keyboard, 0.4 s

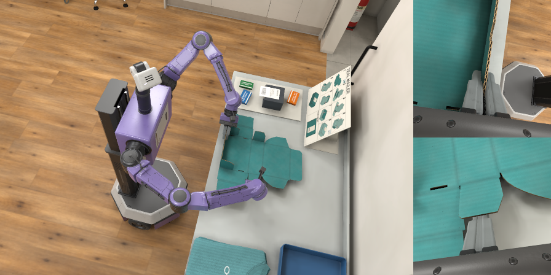R 338 1574 707, 11 85 51, 98 0 -21, 0. L 209 1575 980, -12 79 -60, -98 -1 19, 7. Base. Camera 1630, 6 85 52, 100 -7 0

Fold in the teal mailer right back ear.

R> d10 w42 i6 l1 L> a1 f12 s5 i6 l1 x7
